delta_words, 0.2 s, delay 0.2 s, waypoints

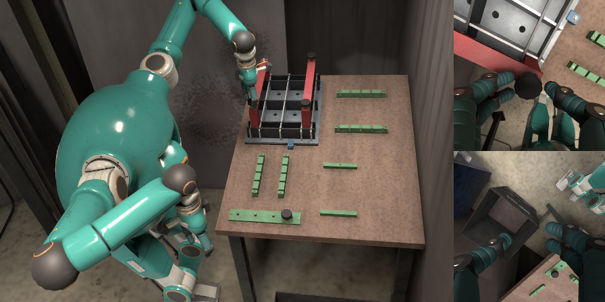R -211 1008 722, 0 100 0, -53 0 85, 39, tips 0 -29 146, 12 27 147, -12 27 147. L -71 1093 1361, 1 100 0, 23 0 -97, 36, tips 0 27 145, 12 -26 146, -12 -26 147. Base. Camera 1267, -10 69 71, 99 14 0

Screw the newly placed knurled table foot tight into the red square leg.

R down 1 open 1t500500500i500500500m500500500 L right 1 ccw 52 open 1t500499500i500500500m500500500 B500500500
